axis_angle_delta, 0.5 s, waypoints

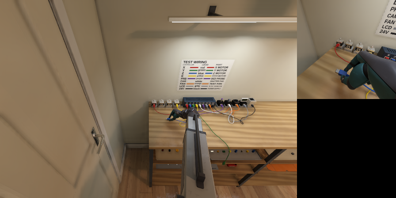R 668 -233 910, 13 49 -86, 96 -26 0, 0, tips 16 36 122, 16 62 122, 7 33 71, -8 29 64, -17 31 57. Base. Camera 35 145 1704, 74 -23 -64, -30 -95 0

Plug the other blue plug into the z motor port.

position: 4.4 -2.1 0.3; rotation: -0.01 0.00 -1.00 36.1; thumb: 0.2 1.8 -0.7; index: 0.3 -1.6 -0.4; middle: 0.0 0.0 0.0; ring: 0.0 0.0 -0.1; little: 0.1 0.0 0.1
